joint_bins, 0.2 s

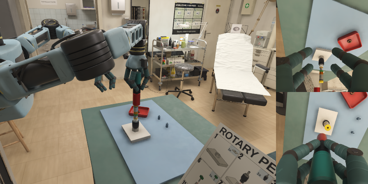R joints 114 35 -102 84 -71 95 -143, 517 -162 1134, 0 0 -100, 98 20 0, 6, tips 19 -11 131, 19 11 131, -19 12 131, -19 -12 131. L joints 121 49 -127 113 -62 43 62, 470 100 1034, 13 -48 -87, 97 26 0, 36, tips 19 26 131, 19 -26 131, -19 -26 131, -19 26 131. Torso joints 741. Base. Camera 221 -753 1407, 41 81 -41, 89 -45 2

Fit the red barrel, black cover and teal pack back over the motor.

125 115 130 115 127 129 119 0 128 128 128 128 128 128 128 128 128 128 128 128 128 128 128 128 128 128 128 82 128 128 128 128 128 128 128 128 128 128 128 128 128 128 128 128
